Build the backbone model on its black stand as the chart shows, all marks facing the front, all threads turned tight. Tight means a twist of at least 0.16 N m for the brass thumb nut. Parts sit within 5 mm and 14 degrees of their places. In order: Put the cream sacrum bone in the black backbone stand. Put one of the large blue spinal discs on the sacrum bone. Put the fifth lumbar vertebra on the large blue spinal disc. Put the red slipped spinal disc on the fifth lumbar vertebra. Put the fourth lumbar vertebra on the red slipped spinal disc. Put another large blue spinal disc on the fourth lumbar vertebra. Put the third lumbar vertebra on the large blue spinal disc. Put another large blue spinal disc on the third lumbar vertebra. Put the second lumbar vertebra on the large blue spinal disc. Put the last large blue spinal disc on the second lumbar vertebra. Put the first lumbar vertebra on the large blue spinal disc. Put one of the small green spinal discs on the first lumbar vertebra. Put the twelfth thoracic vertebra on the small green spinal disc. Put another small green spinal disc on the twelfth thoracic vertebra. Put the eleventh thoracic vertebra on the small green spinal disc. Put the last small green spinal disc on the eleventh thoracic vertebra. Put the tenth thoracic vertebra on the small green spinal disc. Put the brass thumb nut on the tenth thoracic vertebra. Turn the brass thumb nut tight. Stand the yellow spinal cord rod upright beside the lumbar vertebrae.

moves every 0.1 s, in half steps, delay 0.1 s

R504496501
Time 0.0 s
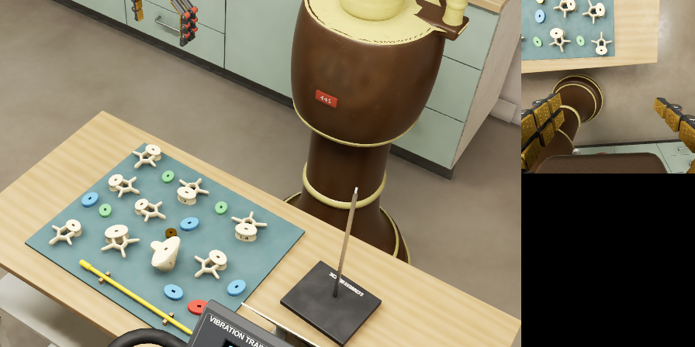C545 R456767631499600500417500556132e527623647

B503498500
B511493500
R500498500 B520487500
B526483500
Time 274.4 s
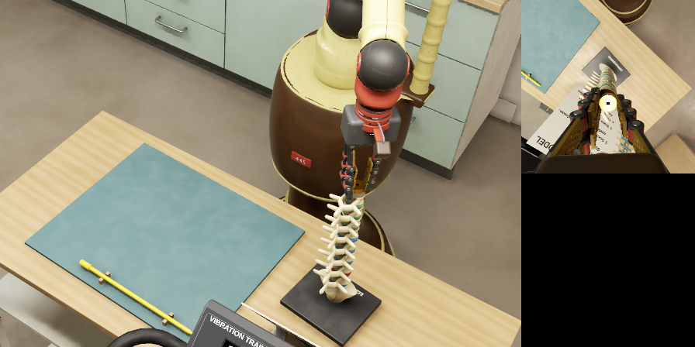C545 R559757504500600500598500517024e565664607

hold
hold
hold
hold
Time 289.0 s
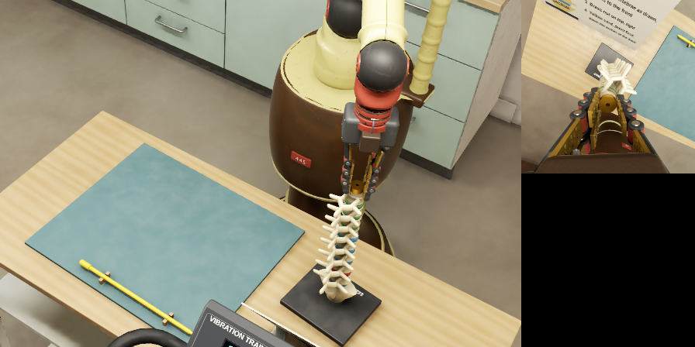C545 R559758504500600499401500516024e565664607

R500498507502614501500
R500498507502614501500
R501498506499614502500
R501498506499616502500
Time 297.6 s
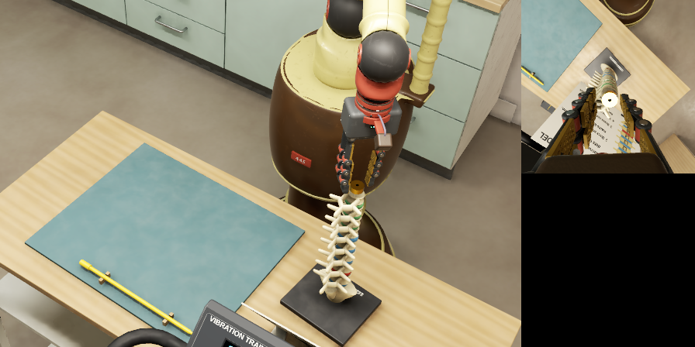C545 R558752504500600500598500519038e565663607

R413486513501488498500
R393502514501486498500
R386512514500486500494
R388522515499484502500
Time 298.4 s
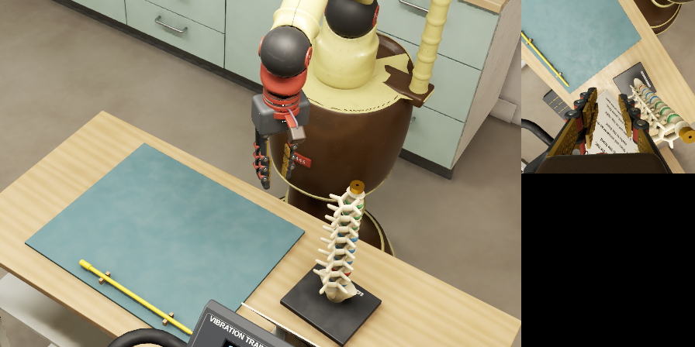C545 R518758509501600500593499538032e552665606

R403562513499484502500
R408564514499484502500
R408566514499484502500
R406566513499486502500
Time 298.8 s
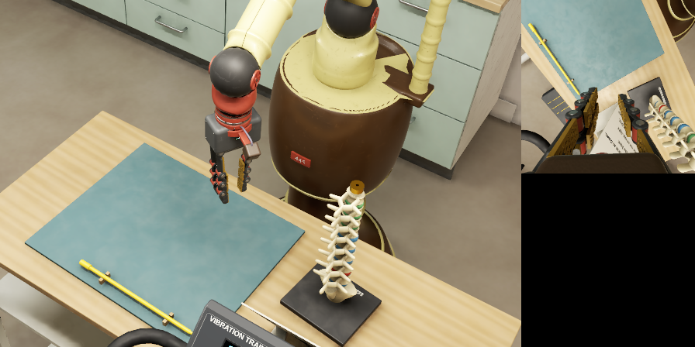C545 R498771511501600501588499548032e543670601

R405566514499486502500
R404564512499484502500
R406564513499484502500
R406566513499484502500
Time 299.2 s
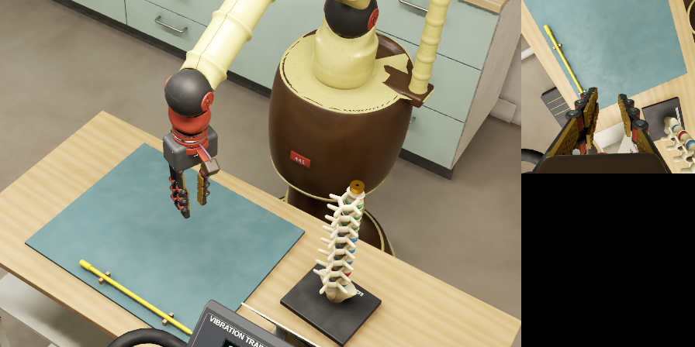C545 R479784512501600501582499557032e532677596

R406566513499486502500
R405566510499486502500
R406566513499484502500
R406566513499484502500
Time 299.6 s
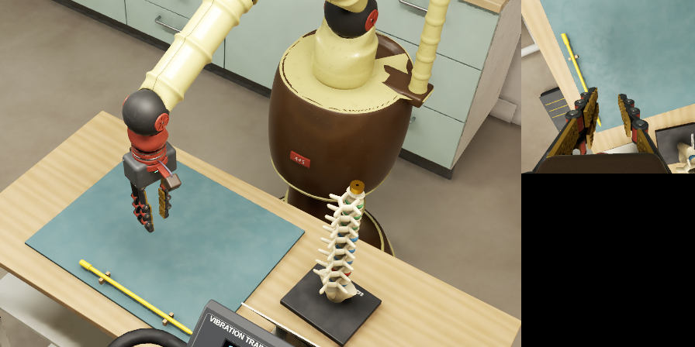C545 R459798514501600501576499565032e520687591

R406566513499484502500
R407566511499484502500
R407566511499486502500
R407566511499486502500
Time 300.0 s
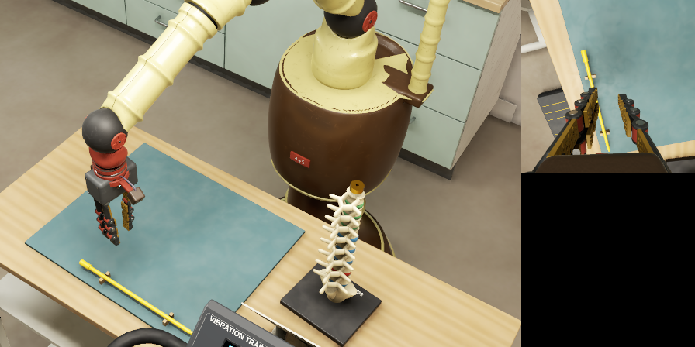C545 R440812517501600501568499573032e507701588

R410568510498484503500
R422572509498484503500
R438572507499486502500
R463558505499490502500
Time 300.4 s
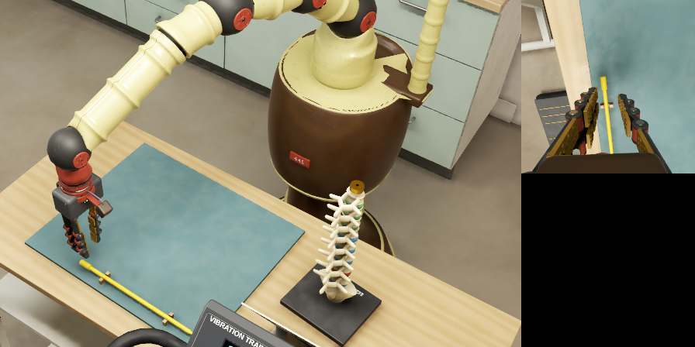C545 R422827519501600501560499580032e495717586

R486540500498494503500
R501516498498496503500
hold
hold
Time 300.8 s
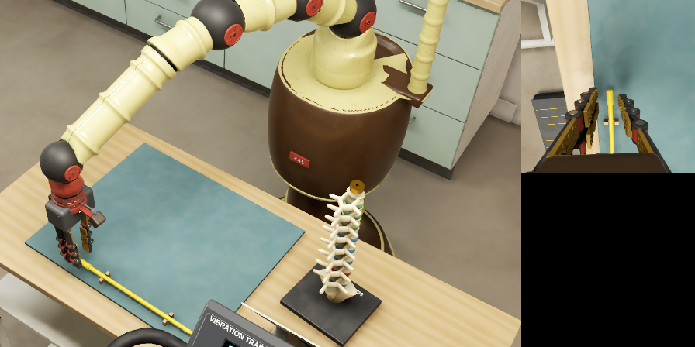C545 R419835519500600500556500583032e491726585

hold
hold
R502496501
hold
R504494501
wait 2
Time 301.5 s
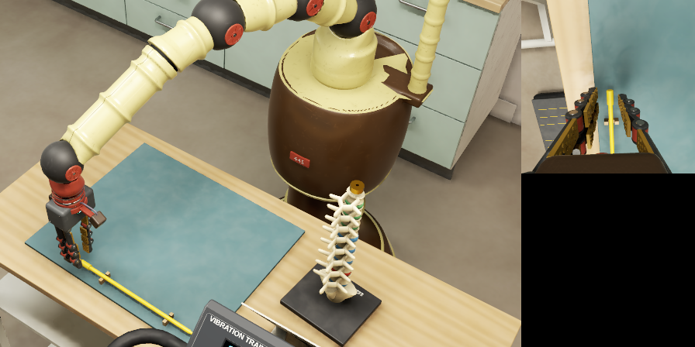C545 R419835519500600500556500583032e491726585

hold
R501496506
R501494510
R502494511
R503496507
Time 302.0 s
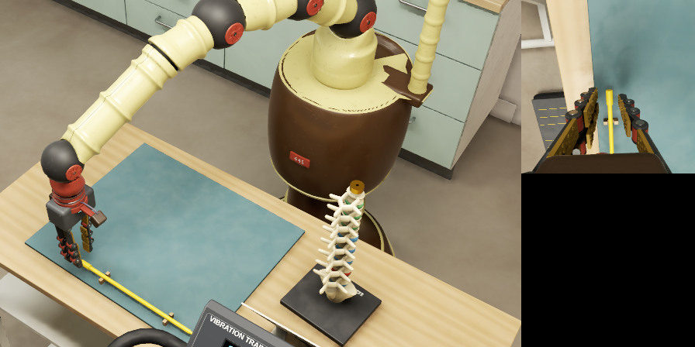C545 R419835519500600500556500583032e491725585

hold
hold
hold
R504508501
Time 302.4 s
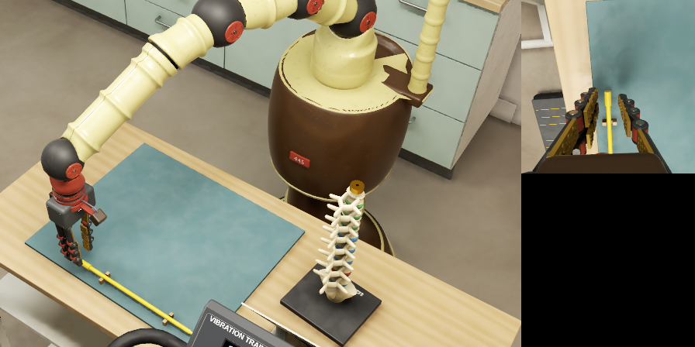C545 R419835520500600500556500583032e491725585

R504520501
R507534500
R506538499
R504534501
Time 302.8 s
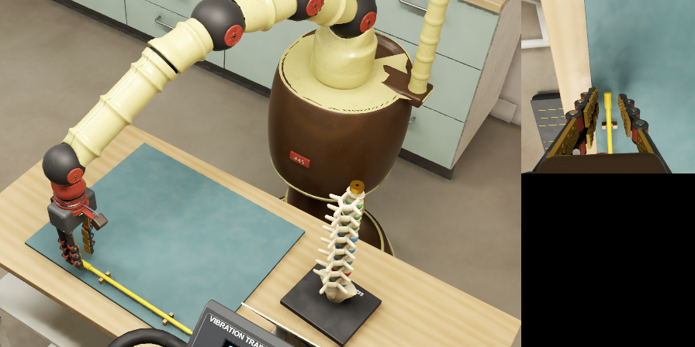C545 R419839520500600500556500583032e491727585

R502522501
R502508501
hold
hold
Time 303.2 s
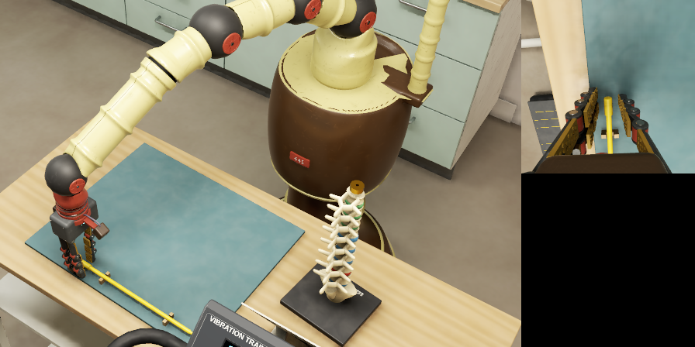C545 R419845520500600500556500583032e490731584

R503494502500500500468
hold
hold
hold
hold
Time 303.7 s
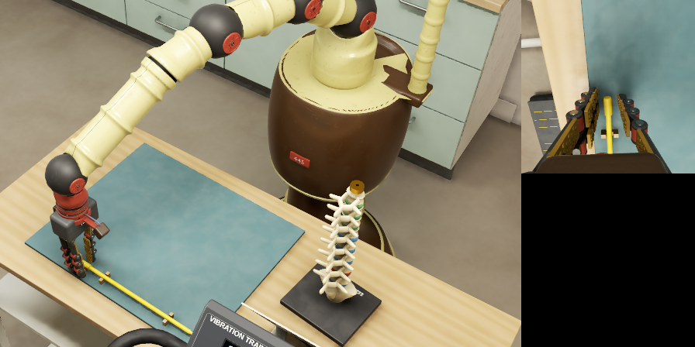C545 R419844520500600500556500583028e490730584

hold
hold
hold
hold
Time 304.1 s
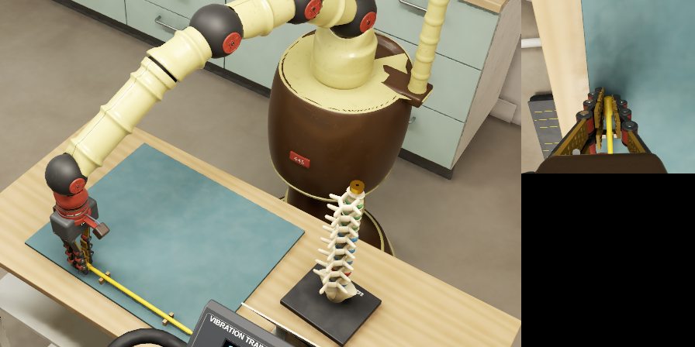C545 R419844520500600500556500583012e490730584

R502486501
R502474501
R502452501
R503440502
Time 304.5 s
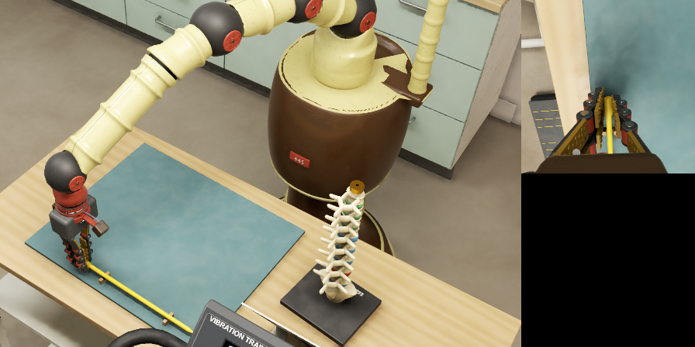C545 R419842520500600500556500583011e490729584

R503446502
R503462502
R503482502
hold
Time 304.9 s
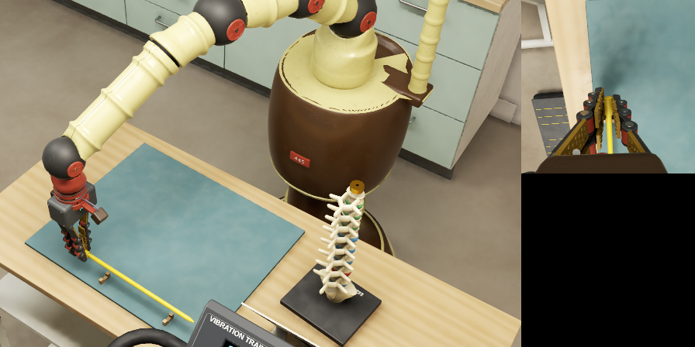C545 R419833520500600500556500583011e492724585

hold
hold
hold
R510484499501500503500
R519468500503500507500
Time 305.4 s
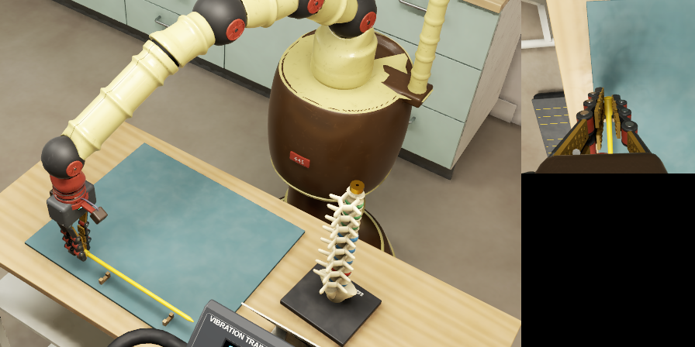C545 R419832520500600500556500583011e492723585

R536442500508500513500
R552420501512500518500
R563402495515498521500
R567398496516498523500
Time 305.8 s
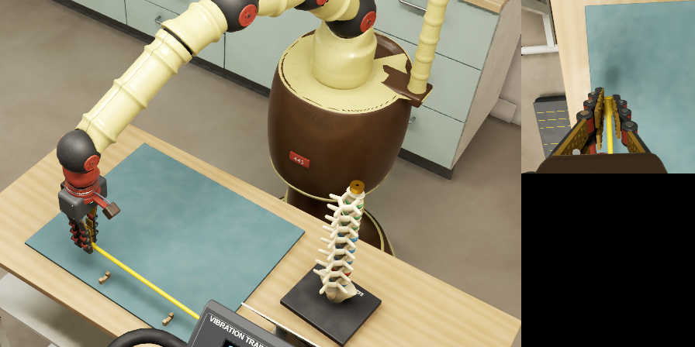C545 R425823520492600505556501583011e499712585

R568398494516498523500
R568398494517496521500
R568398494517496521500
R568398494516494523500
